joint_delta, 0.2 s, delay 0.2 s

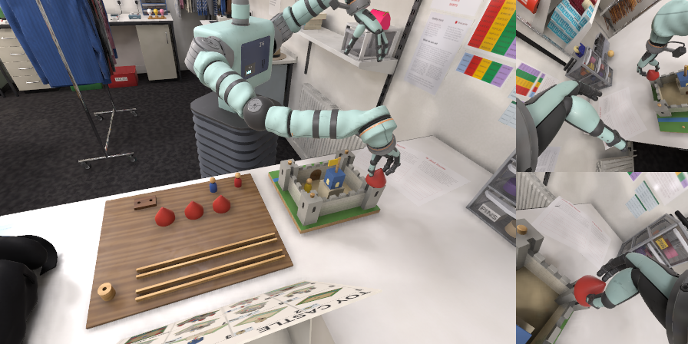R joints 68 32 -32 47 102 -86 -14, 646 -180 1106, 0 0 -100, 59 81 0, 37, tips 13 15 104, 18 65 106, 4 64 105. L joints 126 42 -86 92 121 -96 106, 468 -5 1354, 0 0 -100, -100 0 0, 81, tips 13 10 103, 18 -89 104, 3 -90 105. Torso joints 379. Base. Camera 666 -845 1567, -42 64 -65, 82 58 4

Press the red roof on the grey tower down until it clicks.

R503501501500502496502484t501511498i499490498m500495499 B500500500
